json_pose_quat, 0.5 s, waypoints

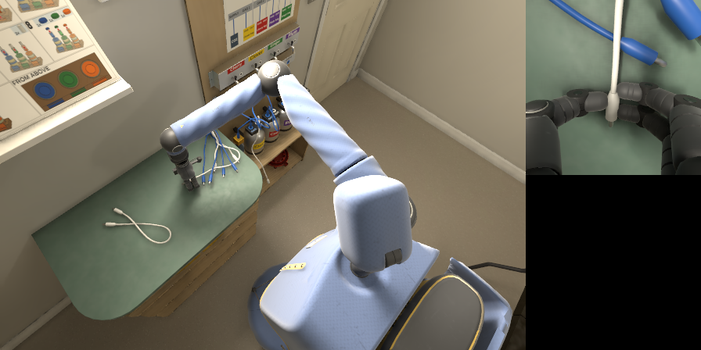R 776 45 801, 0 0 -100, -97 23 0, 8, tips 0 -17 158, 15 12 159, -15 15 159. Base. Camera 152 232 1950, 32 -36 -88, -69 -72 5
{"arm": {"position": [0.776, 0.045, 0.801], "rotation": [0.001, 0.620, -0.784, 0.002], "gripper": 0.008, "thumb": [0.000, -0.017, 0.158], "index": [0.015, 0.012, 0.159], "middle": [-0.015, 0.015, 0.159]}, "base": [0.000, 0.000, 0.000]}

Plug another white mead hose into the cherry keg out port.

{"arm": {"position": [0.772, 0.045, 0.805], "rotation": [0.001, 0.618, -0.786, 0.002], "gripper": 0.000, "thumb": [0.000, -0.001, 0.148], "index": [0.015, 0.000, 0.152], "middle": [-0.015, 0.000, 0.152]}}
